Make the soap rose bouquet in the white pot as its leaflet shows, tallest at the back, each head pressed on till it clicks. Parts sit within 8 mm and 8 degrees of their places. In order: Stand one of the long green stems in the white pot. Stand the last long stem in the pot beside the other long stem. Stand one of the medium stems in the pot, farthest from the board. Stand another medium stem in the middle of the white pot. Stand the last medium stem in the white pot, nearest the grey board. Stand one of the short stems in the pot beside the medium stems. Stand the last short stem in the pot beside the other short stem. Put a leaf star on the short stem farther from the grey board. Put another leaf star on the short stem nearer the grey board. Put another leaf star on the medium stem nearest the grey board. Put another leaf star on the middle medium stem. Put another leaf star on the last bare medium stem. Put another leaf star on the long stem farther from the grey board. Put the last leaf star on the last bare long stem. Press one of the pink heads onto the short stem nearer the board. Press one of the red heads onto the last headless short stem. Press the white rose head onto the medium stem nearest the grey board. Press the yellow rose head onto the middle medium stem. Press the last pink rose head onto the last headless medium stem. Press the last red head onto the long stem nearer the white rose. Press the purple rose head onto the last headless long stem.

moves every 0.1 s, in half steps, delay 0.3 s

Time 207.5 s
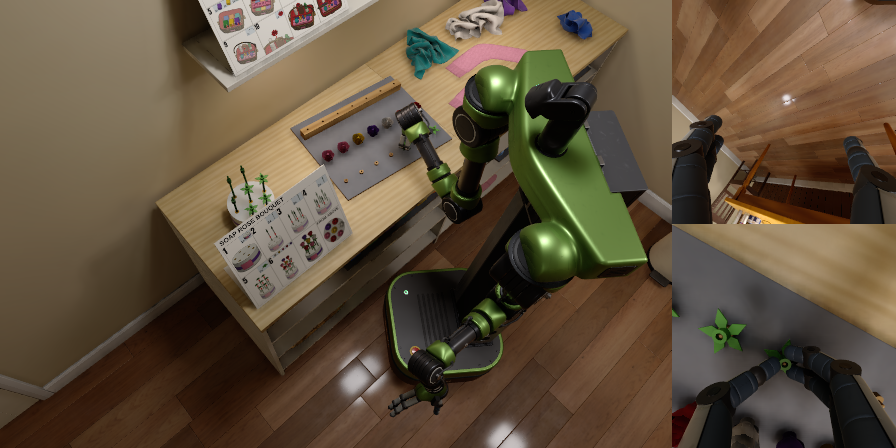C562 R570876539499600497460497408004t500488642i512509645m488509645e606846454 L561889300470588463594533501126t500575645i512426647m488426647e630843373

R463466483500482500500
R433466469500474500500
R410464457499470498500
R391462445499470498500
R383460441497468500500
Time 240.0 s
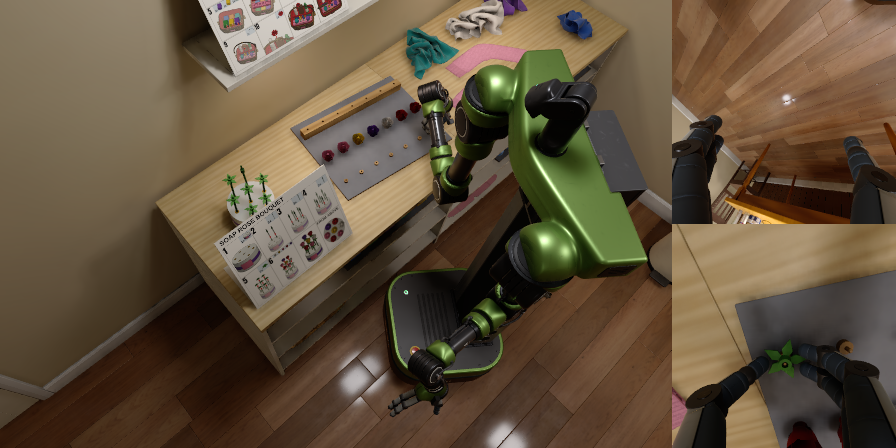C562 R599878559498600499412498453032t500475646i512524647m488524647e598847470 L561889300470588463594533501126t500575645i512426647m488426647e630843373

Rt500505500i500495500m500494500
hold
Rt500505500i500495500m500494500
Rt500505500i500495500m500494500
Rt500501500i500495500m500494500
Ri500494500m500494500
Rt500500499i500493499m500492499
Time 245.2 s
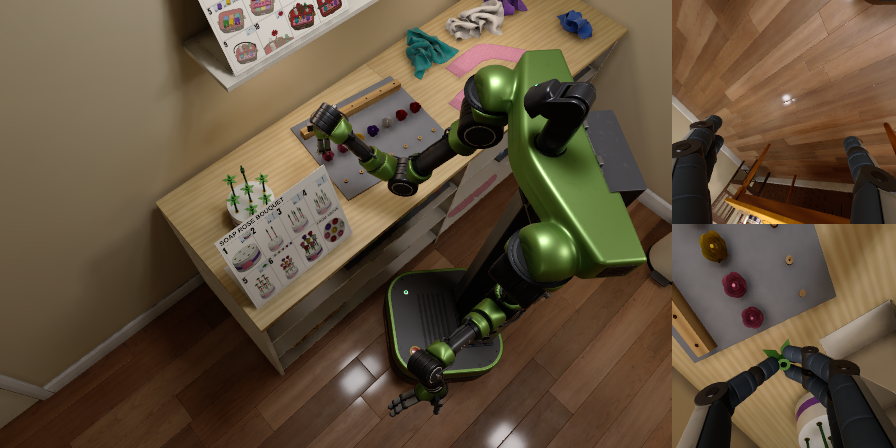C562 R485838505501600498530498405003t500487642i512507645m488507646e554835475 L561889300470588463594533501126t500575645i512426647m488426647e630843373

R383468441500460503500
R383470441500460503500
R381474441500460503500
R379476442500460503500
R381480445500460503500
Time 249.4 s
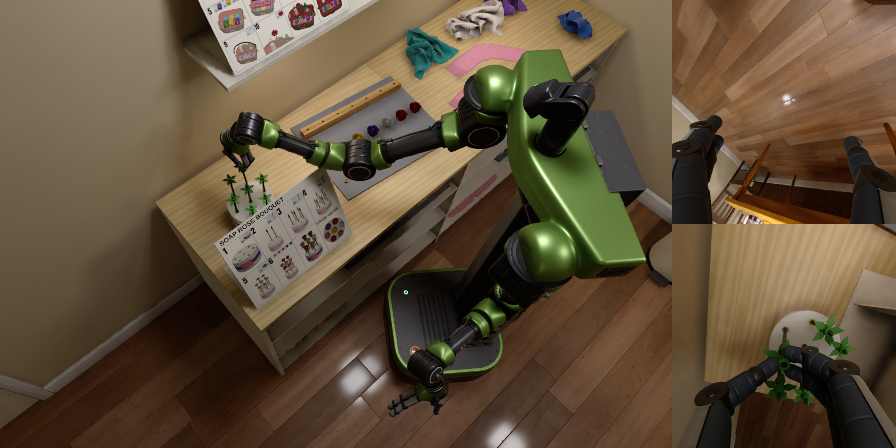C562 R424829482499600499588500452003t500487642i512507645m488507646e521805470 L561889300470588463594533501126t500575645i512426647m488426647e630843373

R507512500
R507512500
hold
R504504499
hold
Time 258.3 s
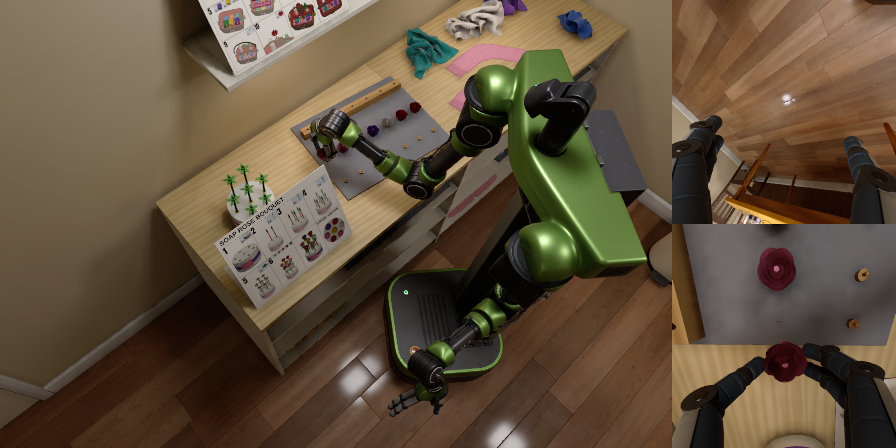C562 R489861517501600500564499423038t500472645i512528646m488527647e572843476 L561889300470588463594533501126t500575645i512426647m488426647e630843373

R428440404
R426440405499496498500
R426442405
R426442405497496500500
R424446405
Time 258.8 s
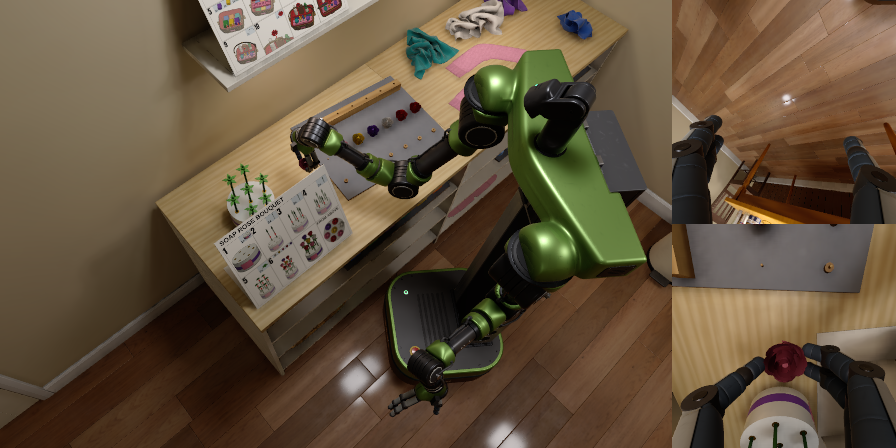C562 R473848497502600499566498425038t500472645i512528646m488527647e557837472 L561889300470588463594533501126t500575645i512426647m488426647e630843373

R419454405
R415464406498498501500
R415476413498496501500
R418488421
R433498438498496501500t500508498i500493498m500494498
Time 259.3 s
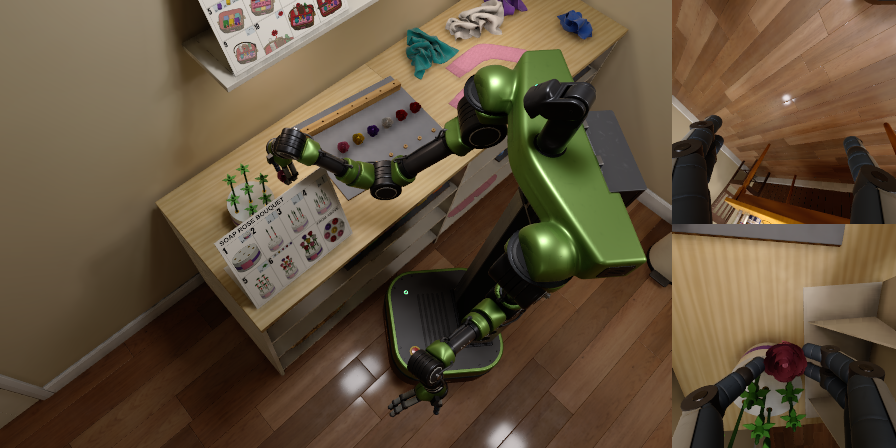C562 R457837476502600498568497426038t500472645i512528646m488527647e540827465 L561889300470588463594533501126t500575645i512426647m488426647e630843373

R450504455t500509498i500492498m500493498
R470506475498498501500
R483504487
R494502495
hold
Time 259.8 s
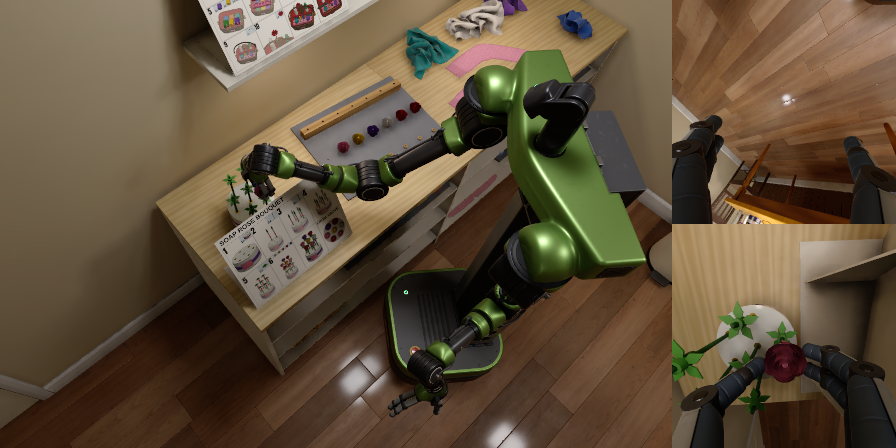C562 R440835460503600497569496428038t500472645i512527646m488527646e529815458 L561889300470588463594533501126t500575645i512426647m488426647e630843373

hold
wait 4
R504498502t500515495i500488497m500488497
R506498505502500499500t500522492i500482495m500483495
R511498509t500523492m500482495
R513500511i500481494
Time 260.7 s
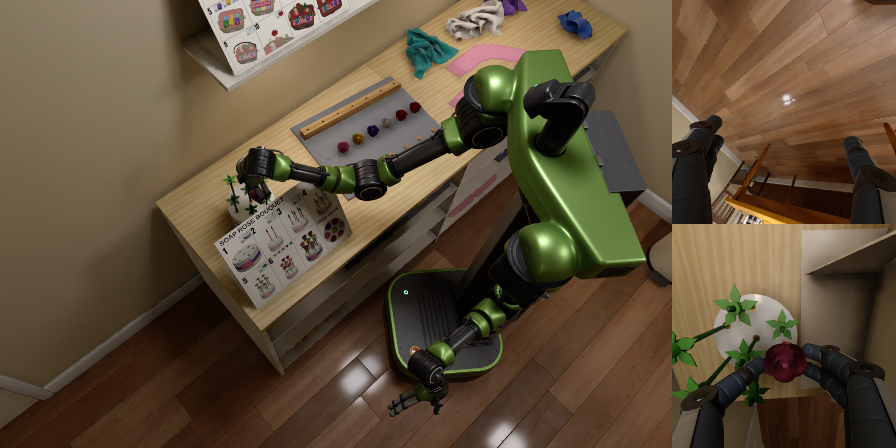C562 R438835459502600497570496428038t500472645i512527646m488527646e527814457 L561889300470588463594533501126t500575645i512426647m488426647e630843373

R513500511
R513500511
R513500511
R513500511
R511498509
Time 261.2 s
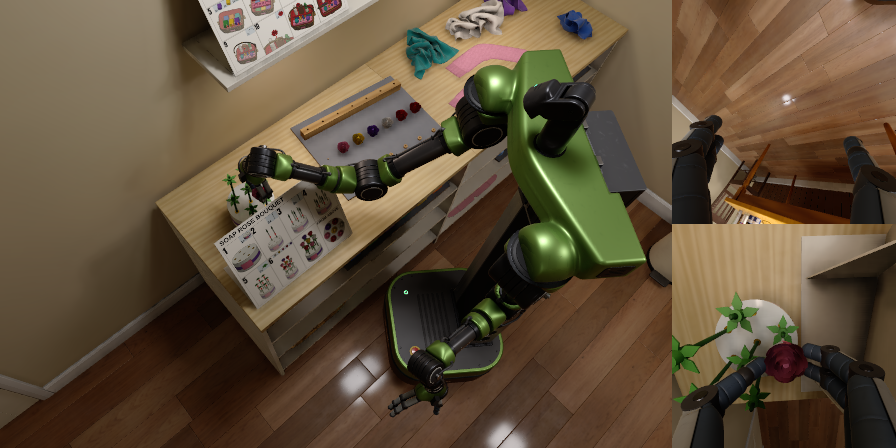C562 R439835460503600497570496428036t500474644i512527646m488526646e528815458 L561889300470588463594533501126t500575645i512426647m488426647e630843373

R513498508
R513502508
R510506507
R506510505
R504512502
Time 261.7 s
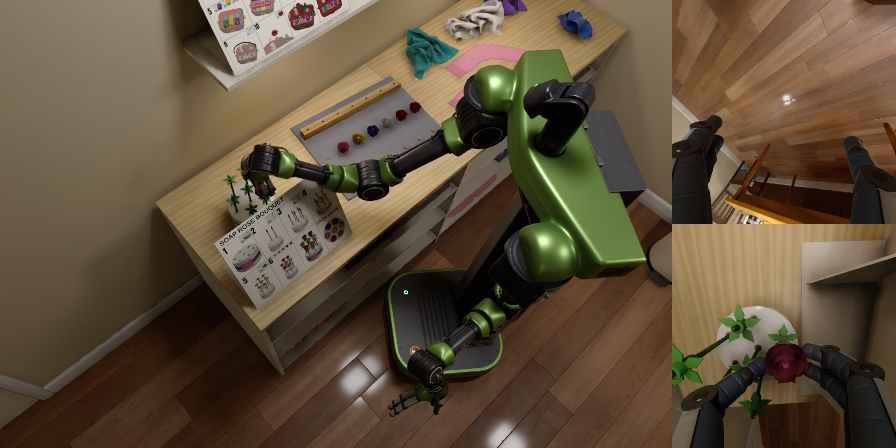C562 R442836462503600497570496428036t500474644i512527646m488526646e530817459 L561889300470588463594533501126t500575645i512426647m488426647e630843373

R503512500
R503512500
R503512500
R503514500
R502518503
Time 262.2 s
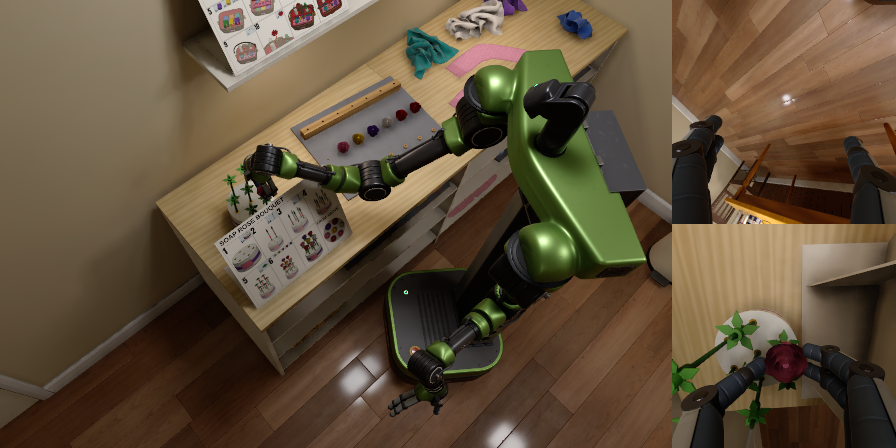C562 R443838463503600497570496428036t500474644i512527646m488526646e531818459 L561889300470588463594533501126t500575645i512426647m488426647e630843373

R502520503
R502520503
R503516500
hold
hold
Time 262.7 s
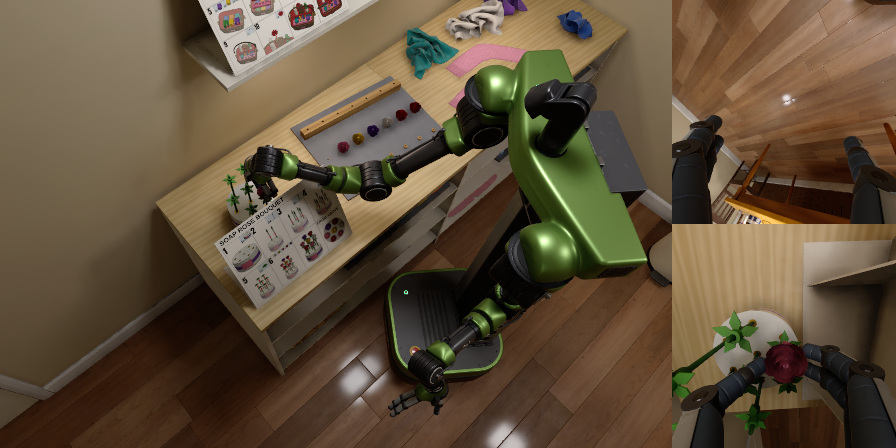C562 R443840463503600497570496428036t500474644i512527646m488526646e532819459 L562889300470588463594533501126t500575645i512426647m488426647e630843373

R503506500t500511497i500490498m500490498
R503500500t500499500i500499500m500499500
Rt500498500i500501500m500501500
R503500500t500498500i500503500m500503500
Rt500498500i500504500m500504500
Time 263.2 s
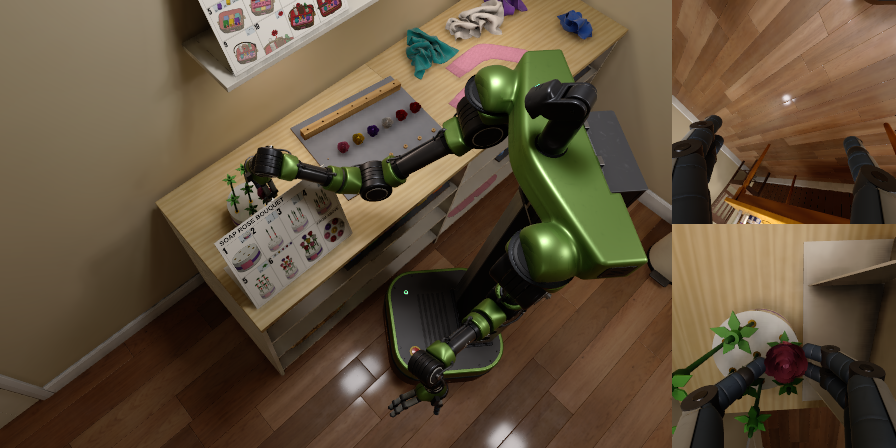C562 R443840463503600498570496428037t500473644i512528646m488527646e532819459 L561889300470588463594533501126t500575645i512426647m488426647e630843373

R504494502t500495500i500506500m500507500
R503476500t500494501
R505460504
R519448516500504500500
R539450533500508500500
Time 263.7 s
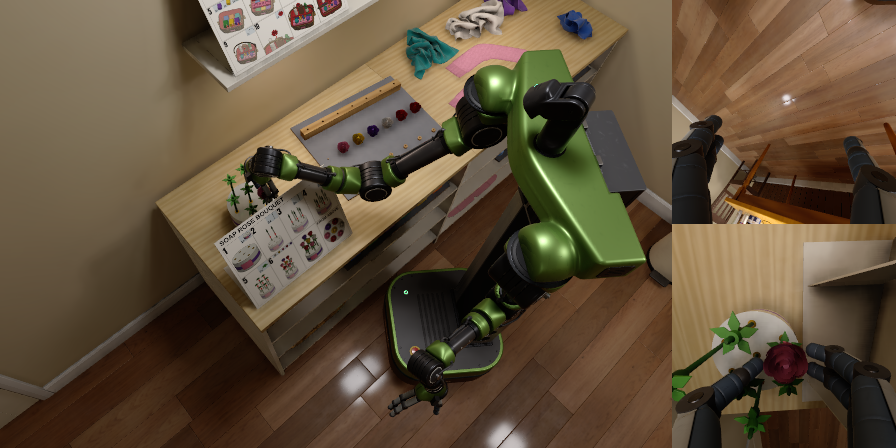C562 R443839463503600497570496428049t500467645i512534646m488533646e532819459 L561889300470588463594533501126t500575645i512426647m488426647e630843373

R565462556500512500500t500499500
R587480573500514500500
R600496583502516499500
R604506590502518499500
R603514591502518499500
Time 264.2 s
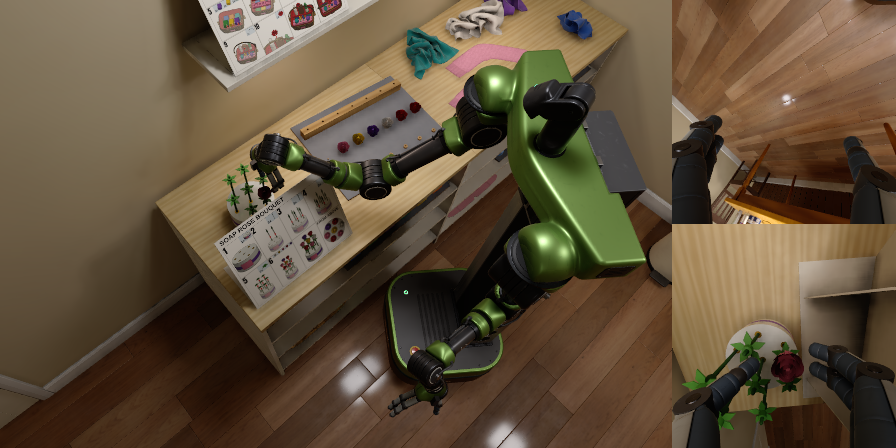C562 R450831469502600497566496425053t500465645i512535646m488535646e532820461 L561889300470588463594533501126t500575645i512426647m488426647e630843373

R603518591502518499500
R602522589502518499500
R602524589502518499500
R600526588502518499500
R602526587502518499500
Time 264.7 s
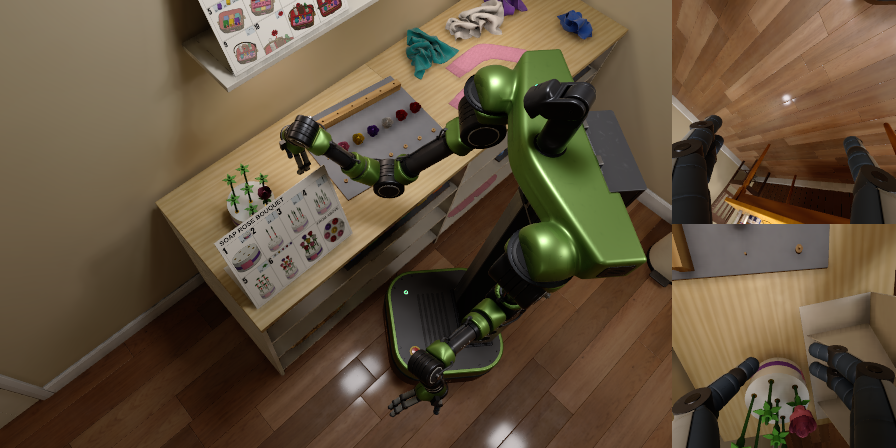C562 R471833488502600498556497417053t500464645i512535646m488535646e545830469 L561889300470588463594533501126t500575645i512426647m488426647e630843373

R602526587502518499500
R602526589502518499500
R600526588502518499500
R600526588502518499500
R600526588502518499500
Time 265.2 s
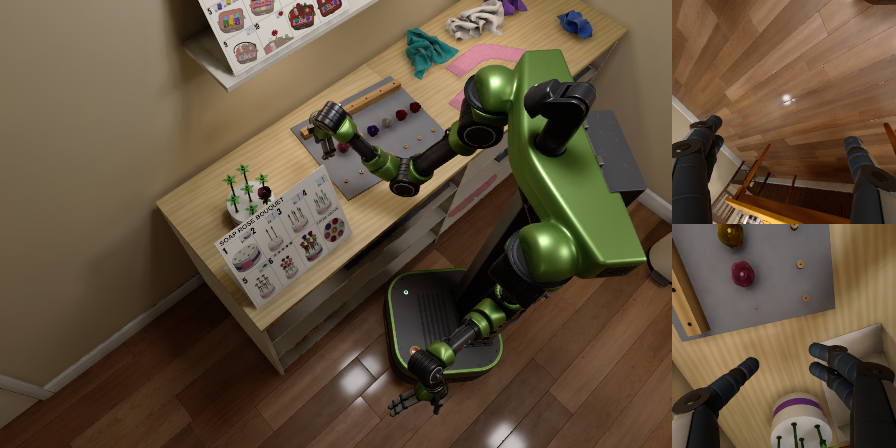C562 R494839509501600498543498410053t500464645i512535646m488535646e564840476 L561889300470588463594533501126t500575645i512426647m488426647e630843373

R600524588502518499500
R602524587502516499500
R602524587503516500500
R602526587503518500500
R600526588503518500500
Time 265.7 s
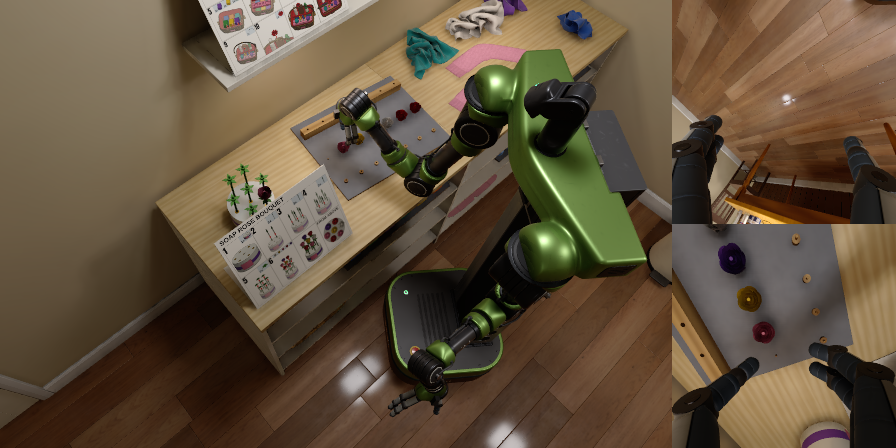C562 R513844527501600498532498405053t500464645i512535646m488535646e575843478 L561889300470588463594533501126t500575645i512426647m488426647e630843373

R600524588502518499500
R600524588502518499500
R602524587502518499500
R602526587503518500500
R602526587503518500500
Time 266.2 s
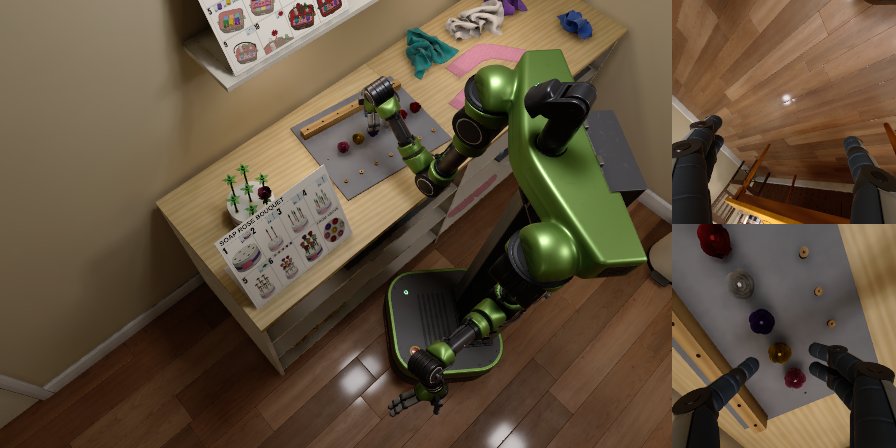C562 R537850548501600498519498402053t500464645i512535646m488535646e586845480 L561889300470588463594533501126t500575645i512426647m488426647e630843373

R602526587503518500500
R601526585502518499500
R601524585502516499500
R599524582502516499500
R592522576503516500500
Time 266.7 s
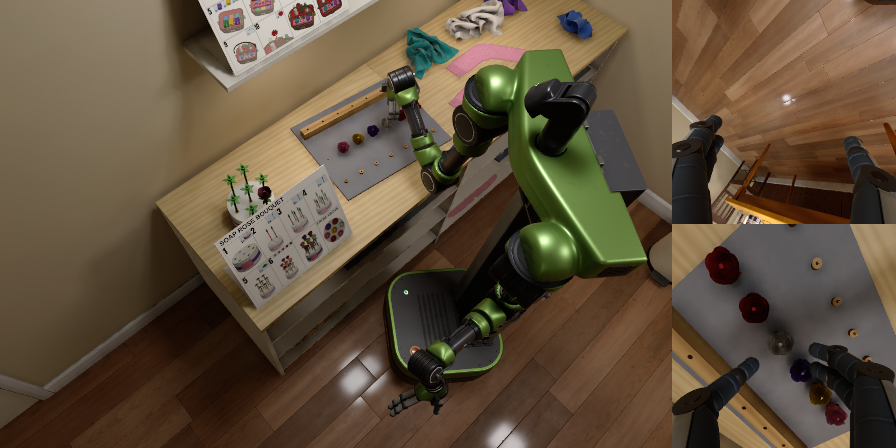C562 R556856565500600499507499400053t500464645i512535646m488535646e590845482 L561889300470588463594533501126t500575645i512426647m488426647e630843373

R577518563503516500500
R557512548503514500500
R537506530502510499500
R522504516502508499500
hold
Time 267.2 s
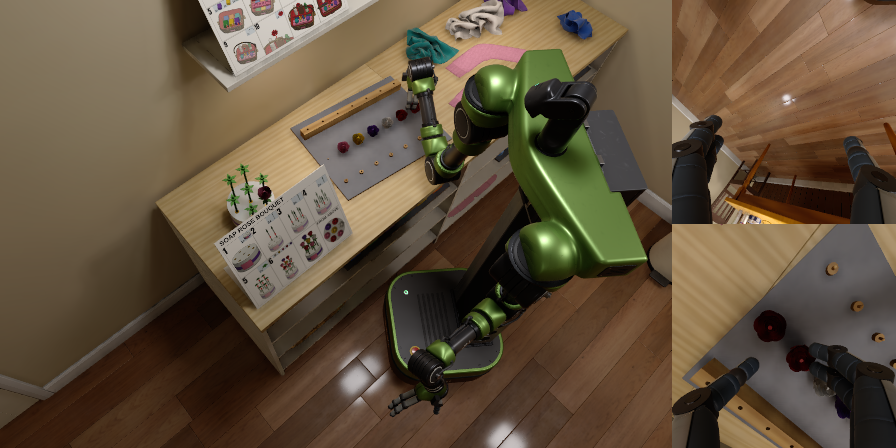C562 R575861581500600499495499400053t500464645i512535646m488535646e593844489 L561889300470588463594533501126t500575645i512426647m488426647e630843373

hold
R502498499
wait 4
R500498497
hold
hold
hold
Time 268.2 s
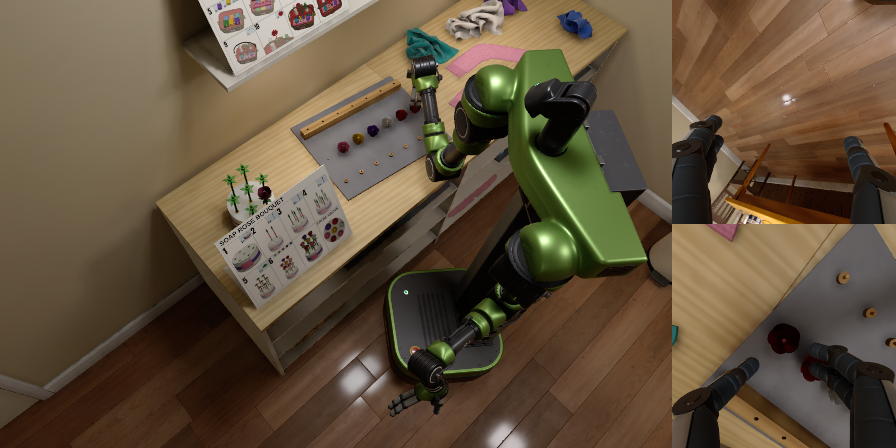C562 R579862584500600500490500400053t500464645i512535646m488535646e593844491 L561889300470588463594533501126t500575645i512426647m488426647e630843373

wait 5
R506512498
R512526496
R516540495
R515546497
R509548496
R505544496
R502530499
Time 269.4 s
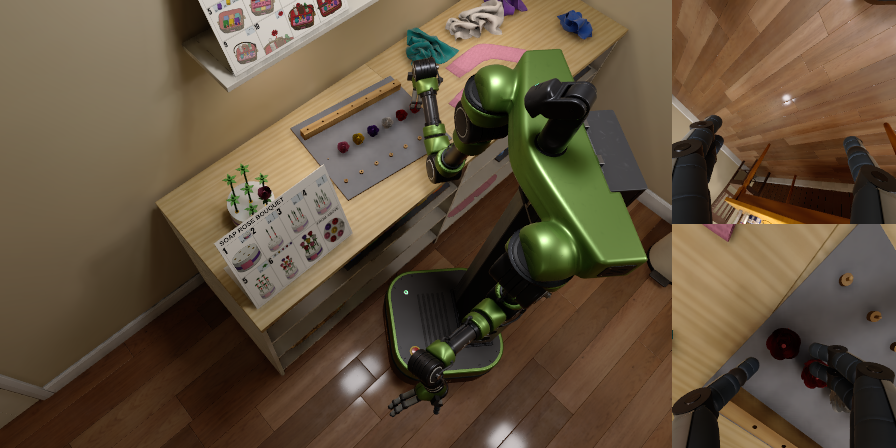C562 R580865584500600500490500400053t500464645i512535646m488535646e594844489 L561889300470588463594533501126t500575645i512426647m488426647e630843373

hold
hold
hold
hold
Rt500505500i500496500m500495500
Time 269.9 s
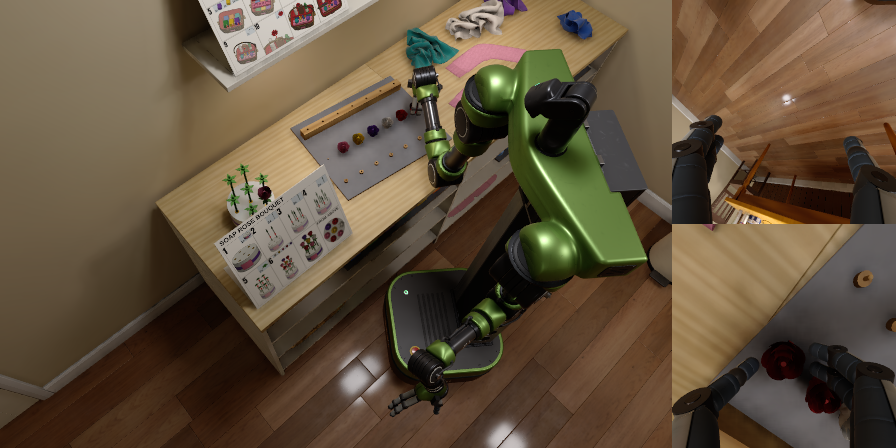C562 R581874584500600500490500400053t500464645i512535646m488535646e595845486 L561889300470588463594533501126t500575645i512426647m488426647e630843373

hold
Rt500505500i500496500
Rt500505500i500496500m500495500
R502498499500502500500t500505500i500496500m500495500
Rt500505500i500496500m500495500
Rt500499500i500496500m500501500
Rt500501500i500499500m500499500
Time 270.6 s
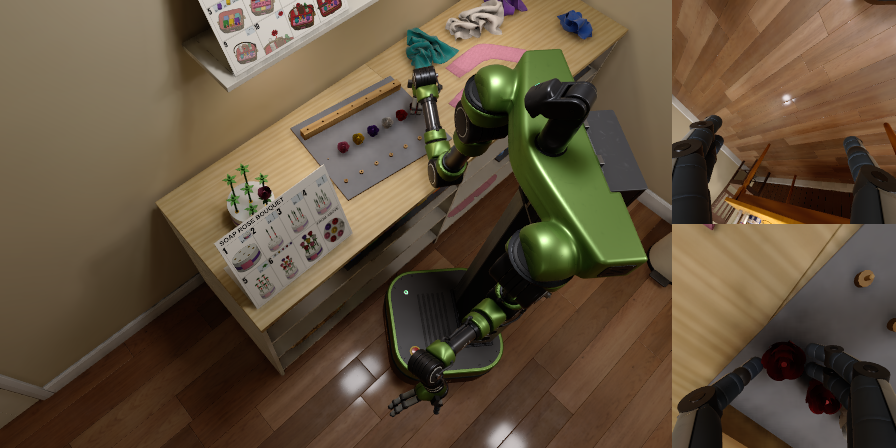C562 R581874584500600500490500400044t500470645i512531646m488530646e595845486 L561889300470588463594533501126t500575645i512426647m488426647e630843373

Rt500506499i500497500m500496499
Rt500511497i500495499m500493498
Rt500509498
Rt500506498i500495499m500495499
hold
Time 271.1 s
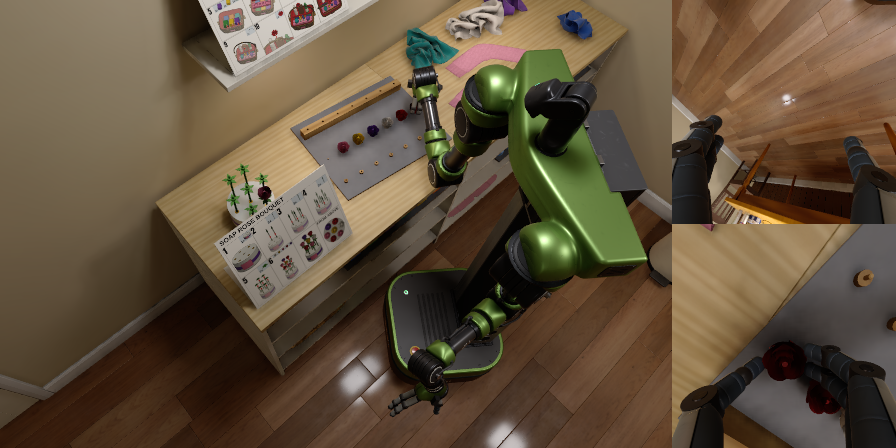C562 R581874584500600500490500401039t500472646i512528647m488528647e595845486 L561889300470588463594533501126t500575645i512426647m488426647e630843373

hold
hold
hold
R500488497
R500476497
R500466497
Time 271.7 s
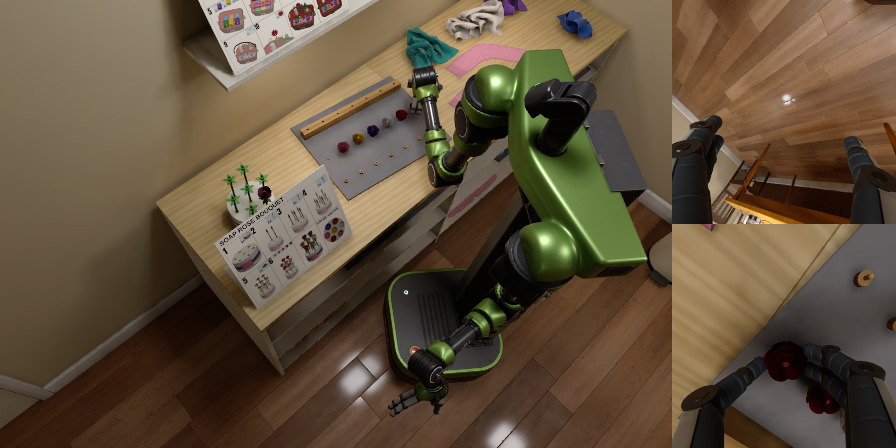C562 R581874584500600500490500401038t500473645i512528647m488528646e595845486 L561889300470588463594533501126t500575645i512426647m488426647e630843373

R500464497
R495462494500496500500
R485460486500494500500
R465456469500490500500
R444448449500488500500
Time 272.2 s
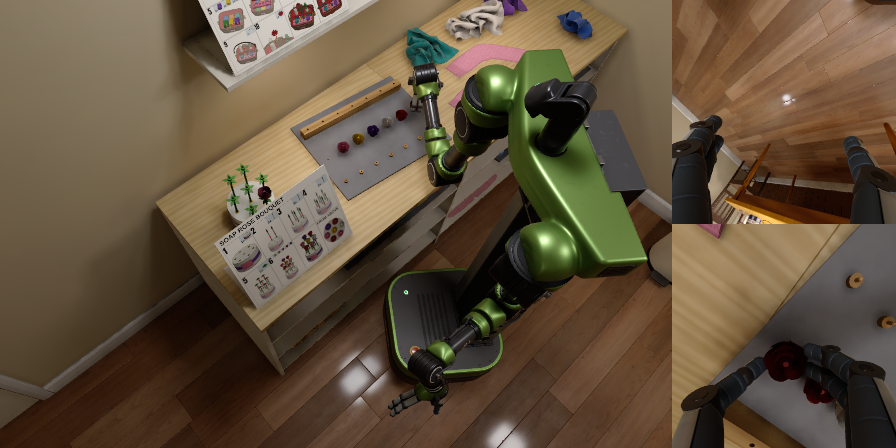C562 R581869583500600500489500401038t500473645i512528647m488528646e595845487 L561889300470588463594533501126t500575645i512426647m488426647e630843373

R422444430500484500500
R410442420498484501500
R402446413497484500500t500507499i500494499m500493499
R401452411497484500500t500508498i500493498
R398458411497484500500m500492498
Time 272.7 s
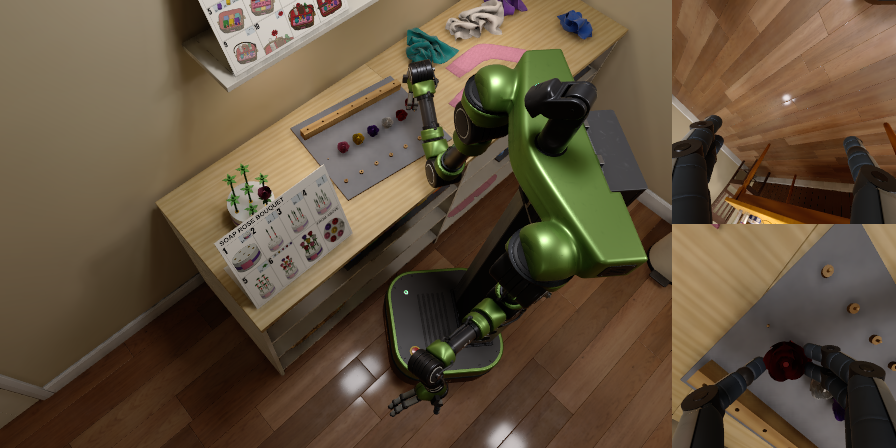C562 R573860576501600500497500400038t500473645i512528647m488528646e593845486 L561889300470588463594533501126t500575645i512426647m488426647e630843373

R397462409498484501500t500509498i500492498m500492498
R396466407498484501500
R396470407498484501500
R394472409498484501500
R393472407498484501500
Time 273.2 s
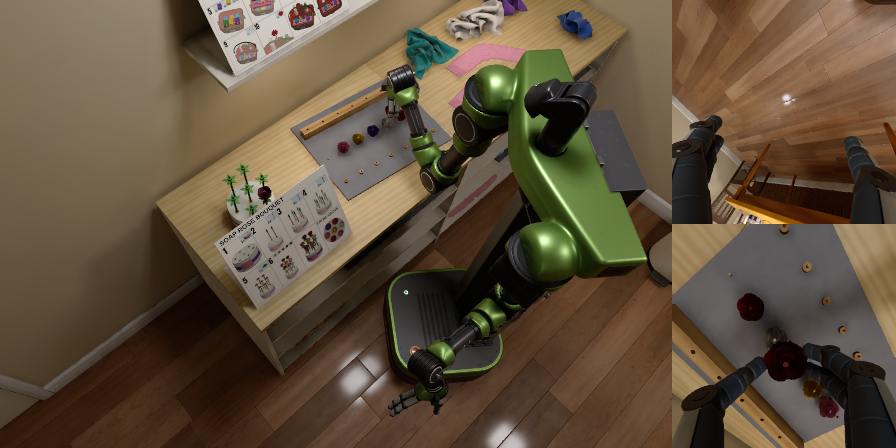C562 R549849556501600500510500400037t500473645i512528646m488527646e588845481 L561889300470588463594533501126t500575645i512426647m488426647e630843373

R393472407497484500500
R394472409497484500500
R394474409496484501500
R396474407497484502500
R396472407498484501500
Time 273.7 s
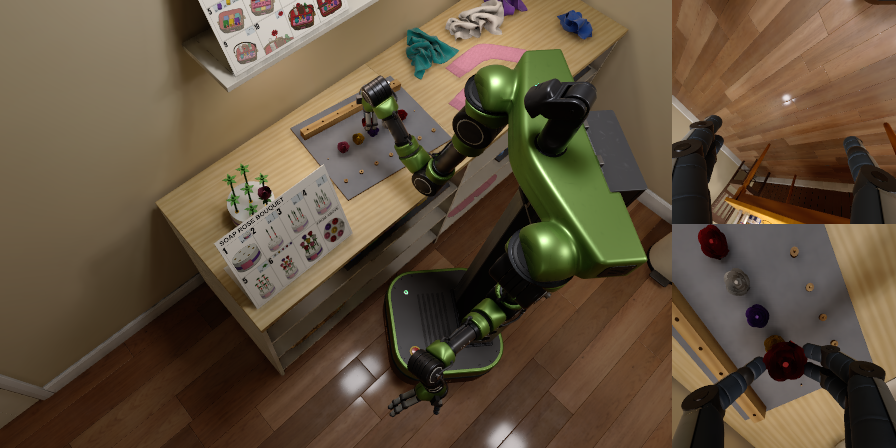C562 R528844538501600500520499402037t500473645i512528646m488527646e581845480 L561889300470588463594533501126t500575645i512426647m488426647e630843373

R396472407498484501500
R396472407498484501500
R396472407498484501500
R396472410498484501500
R394472409498486501500
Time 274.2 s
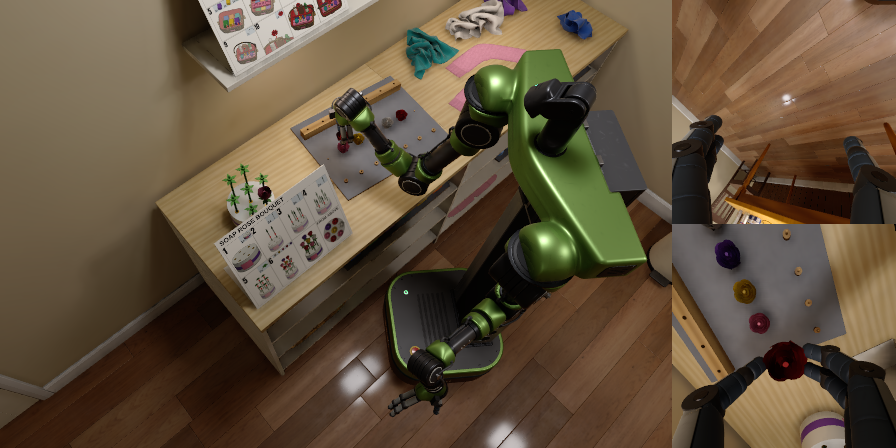C562 R503838517502600499533498406037t500473645i512528646m488527646e565840478 L561889300470588463594533501126t500575645i512426647m488426647e630843373

R396472407498486501500
R396472407498484501500
R397472409498484501500
R397472409498484501500
R397472409498484501500
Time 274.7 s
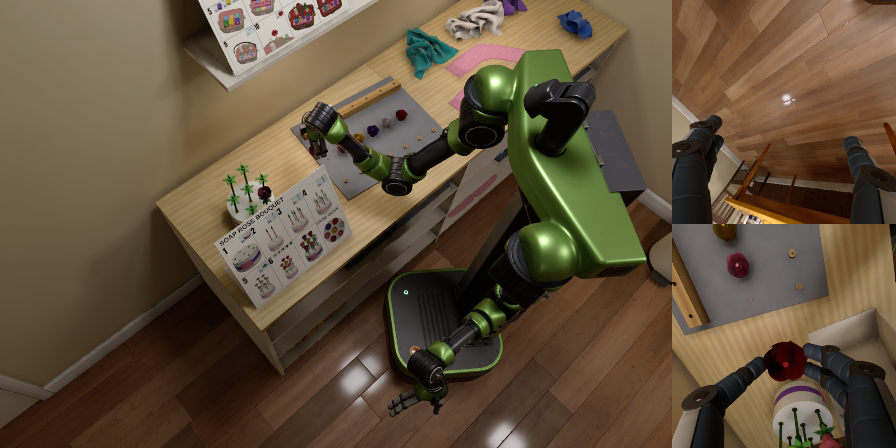C562 R482833499502600498542498409037t500473645i512528646m488527646e552834474 L561889300470588463594533501126t500575645i512426647m488426647e630843373

R394474409498484501500
R396478407498484501500
R395484406498484501500
R398496406498484501500
R398508406500484503500
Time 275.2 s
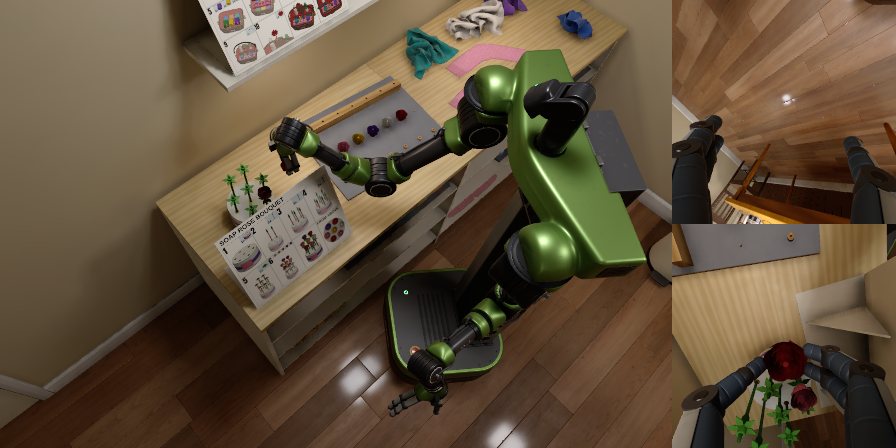C562 R457827478503600498554497416037t500473645i512528646m488527646e533820464 L561889300470588463594533501126t500575645i512426647m488426647e630843373

R403526410498484504500
R413538417498486504500
R432544433497486502500
R452542451498488501500
R472532471498490501500
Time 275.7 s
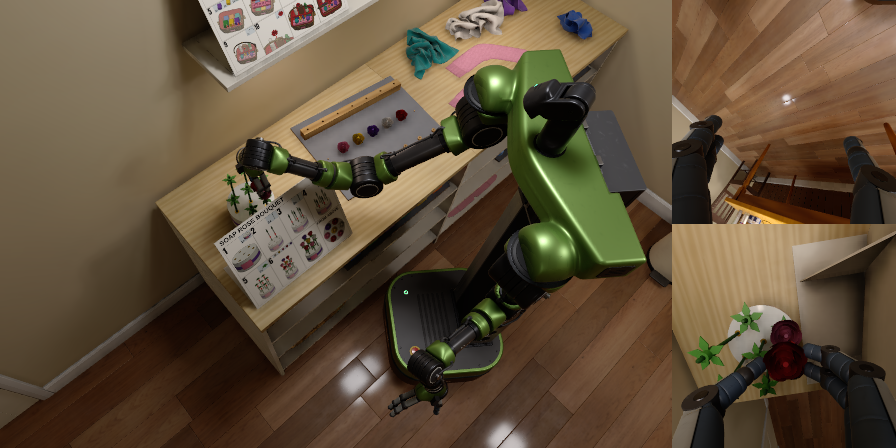C562 R435828457504600498563496423037t500473645i512528646m488527646e522806455 L561889300470588463594533501126t500575645i512426647m488426647e630843373

R484520485500492503500
R494508495
hold
hold
hold
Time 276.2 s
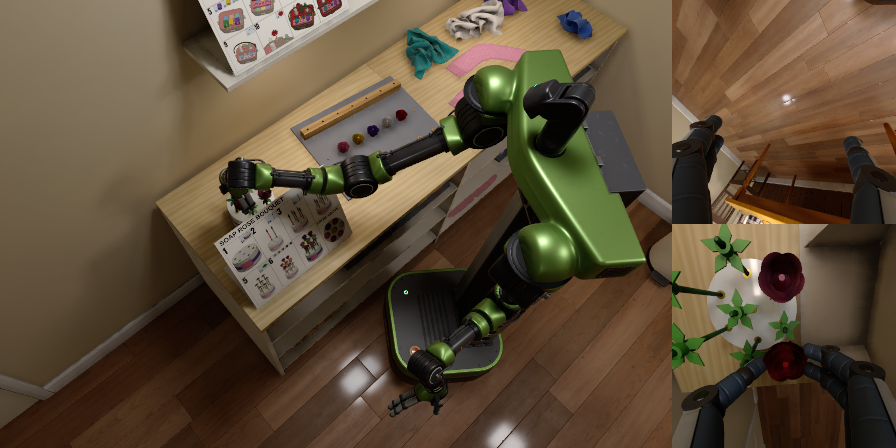C562 R426835449504600497569496428037t500473645i512528646m488527646e519801452 L561889300470588463594533501126t500575645i512426647m488426647e630843373

hold
hold
R504498502
hold
hold
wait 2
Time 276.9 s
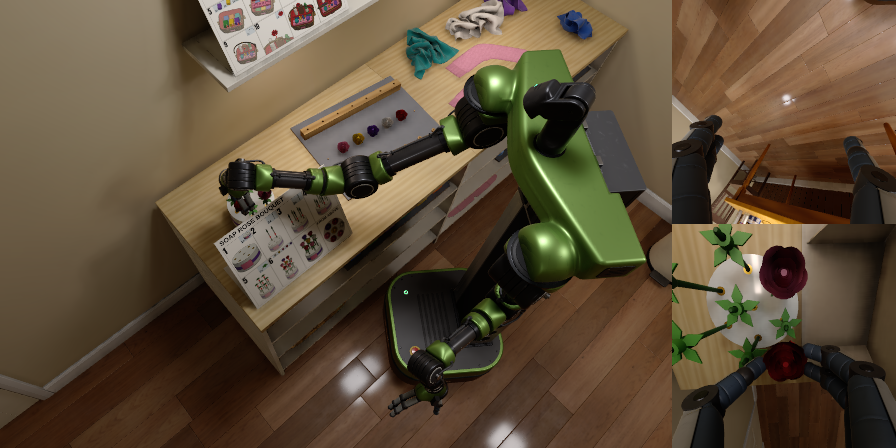C562 R426836449503600497570496428037t500473645i512528646m488527646e519802452 L561889300470588463594533501126t500575645i512426647m488426647e630843373

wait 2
R504498502t500515496i500487497m500488497
R508498504t500522493i500482495m500482495
R512498506t500522492i500481494
R513498508t500522492m500481494
R514498509
R514500509
R516500508
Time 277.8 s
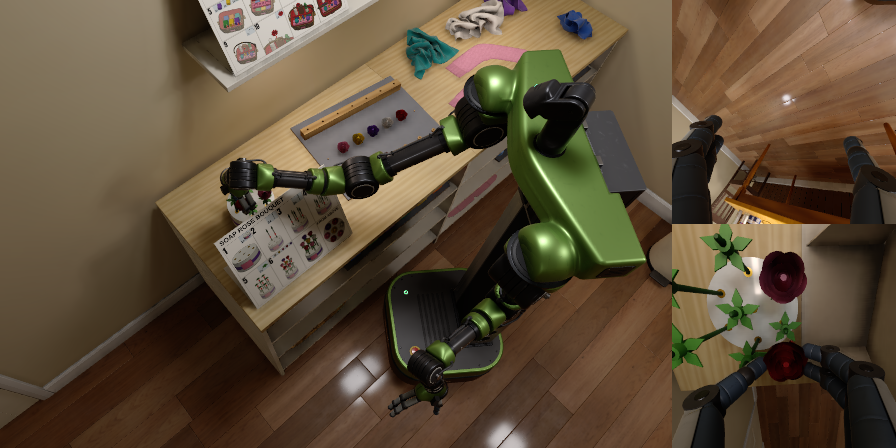C562 R427836449503600497570496428036t500474645i512527646m488527646e520803452 L561889300470588463594533501126t500575645i512426647m488426647e630843373

R515498507
R513498508
R513498508
R513500508
R513500508
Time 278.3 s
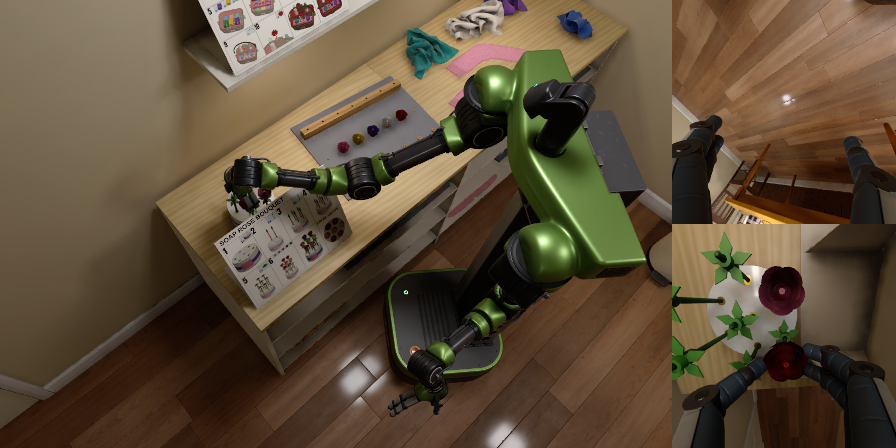C562 R430836451503600497570496428036t500474645i512527646m488527646e522806453 L561889300470588463594533501126t500575645i512426647m488426647e630843373

R510504507
R508506504
R505510504
R504512502
R503512500
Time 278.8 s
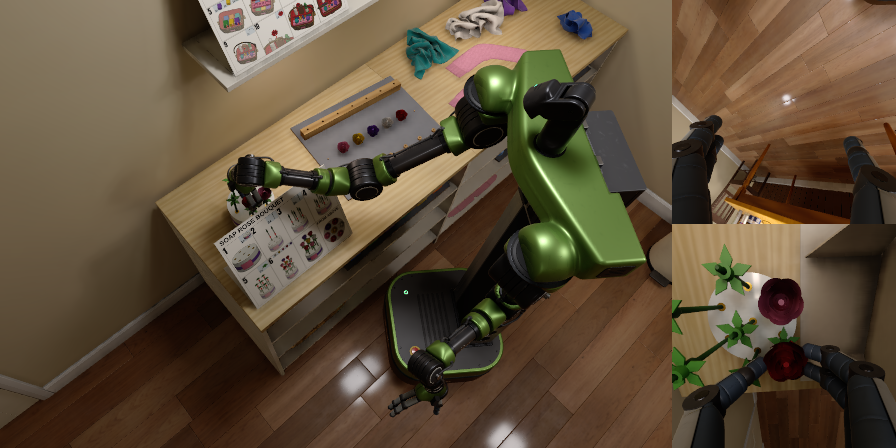C562 R432837453503600497570496428036t500474645i512527646m488527646e523808454 L561889300470588463594533501126t500575645i512426647m488426647e630843373

R503512500
R501512502
R501514502
R500518503
R500520503
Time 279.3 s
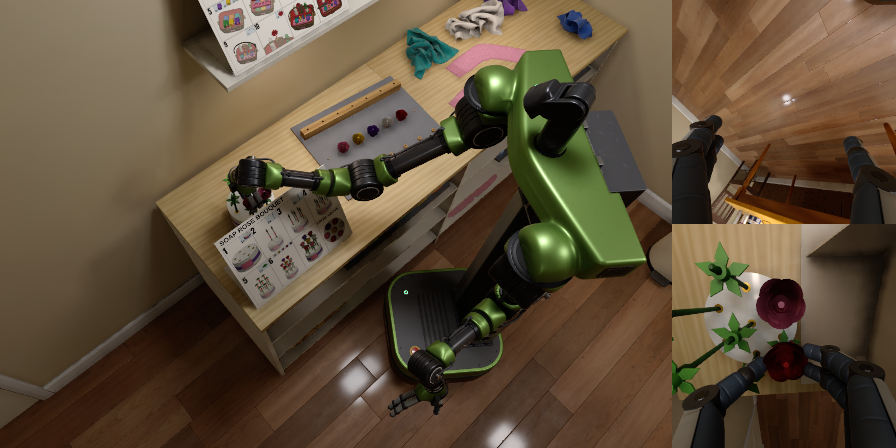C562 R432839453503600497570496428035t500474645i512527646m488526646e524809454 L561889300470588463594533501126t500575645i512426647m488426647e630843373

R500518503
R501514502
hold
hold
R503506500t500511497i500490498m500490498
